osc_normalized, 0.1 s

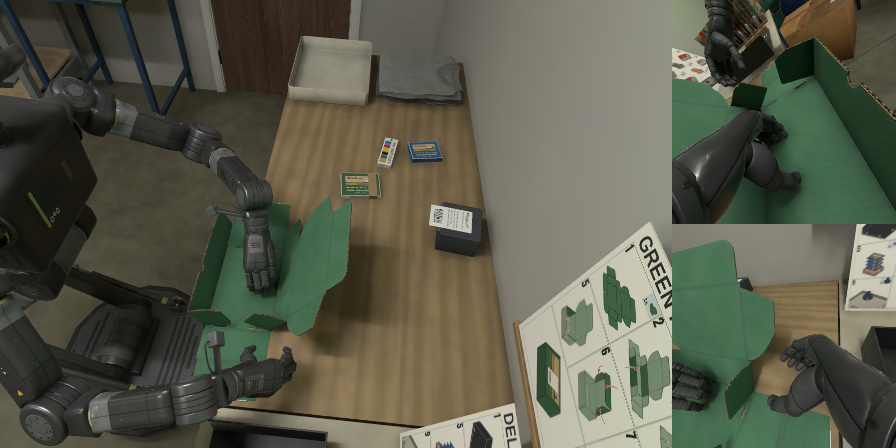R 562 -227 888, -7 72 -69, 100 1 -10, 55, tips 15 12 125, 21 82 126, 4 82 126, -13 82 122, -27 83 110. L 482 -1 817, 1 0 -100, -18 98 0, 56, tips 15 -11 125, 21 -82 125, 4 -83 125, -12 -83 122, -27 -85 109. Base. Camera 700 -602 1822, -2 62 -78, 100 9 4

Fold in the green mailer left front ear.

[0.000, 0.000, 0.000, 0.000, 0.000, 0.000, -0.16, 0.000, 0.000, 0.000, 0.000, 0.000, 0.000, 0.000, 0.000, 0.000, 0.000, 0.000, 0.000, 0.000, 0.000, 0.000, 0.000, 0.000, 0.000, 0.000, 0.000, 0.000, -0.14, 0.000, 0.000, 0.000, 0.000, 0.000, 0.000, 0.000, 0.000, 0.000, 0.000, 0.000, 0.000, 0.000, 0.000, 0.000, 0.000, 0.000, 0.000]
